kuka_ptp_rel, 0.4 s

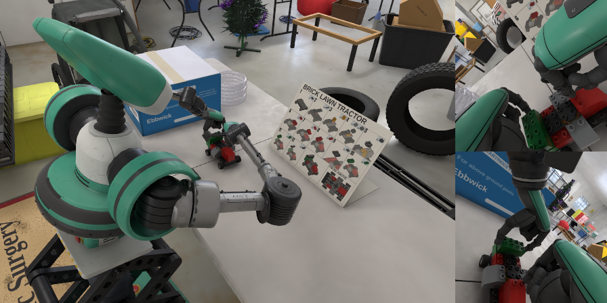R joints 86 29 -87 100 53 -36 27, 561 102 831, 18 24 -95, 54 79 30, 0, tips 21 44 80, 17 47 124, 7 44 74, -10 40 66, -22 39 60. L joints 87 62 -84 115 51 -61 54, 566 190 816, 0 0 -100, -99 15 0, 39, tips 15 -9 125, 15 -81 125, 6 -45 62, -10 -43 56, -22 -42 50. Torso joints 172. Base. Camera -144 -707 1629, 52 60 -62, 76 -65 1

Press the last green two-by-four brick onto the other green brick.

R: PTP_REL {A1 0.01, A2 -0.02, A3 -0.02, A4 -0.06, A5 0.05, A6 0.03, A7 -0.04}
R: GRIP(0.1)
L: PTP_REL {A1 -0.29, A2 -0.05, A3 -0.11, A4 -0.11, A5 -0.34, A6 0.25, A7 0.13}
L: GRIP(24.1)
